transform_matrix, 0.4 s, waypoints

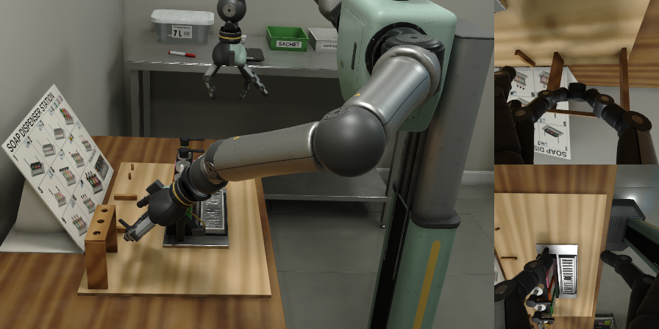R 401 -238 262, 0 0 -100, -100 -9 0, 59, tips 0 -39 145, 23 102 129, 0 37 147, -23 103 129. L 599 235 113, 66 -24 -71, 30 95 -5, 19, tips 0 19 144, 23 -78 145, 0 -17 145, -23 -79 145. Base. Camera 453 1257 764, -7 -90 -43, -100 5 6
right matrix: 0.092 -0.996 0.003 0.401 -0.996 -0.092 -0.002 -0.238 0.002 -0.002 -1.000 0.262; gripper: 0.059; thumb: 0.000 -0.039 0.145; index: 0.023 0.102 0.129; middle: 0.000 0.037 0.147; ring: -0.023 0.103 0.129
left matrix: -0.693 0.295 0.658 0.599 0.175 0.954 -0.244 0.235 -0.700 -0.054 -0.712 0.113; gripper: 0.019; thumb: 0.000 0.019 0.144; index: 0.023 -0.078 0.145; middle: 0.000 -0.017 0.145; ring: -0.023 -0.079 0.145
base: 0.000 0.000 0.000

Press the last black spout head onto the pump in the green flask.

right matrix: 0.092 -0.996 0.003 0.400 -0.996 -0.092 -0.001 -0.238 0.001 -0.003 -1.000 0.262; index: 0.023 0.102 0.130; middle: 0.000 0.038 0.147
left matrix: -0.640 0.625 0.446 0.584 0.559 0.778 -0.288 0.205 -0.527 0.065 -0.847 0.226; gripper: 0.004; thumb: 0.000 -0.005 0.132; middle: 0.000 0.017 0.126
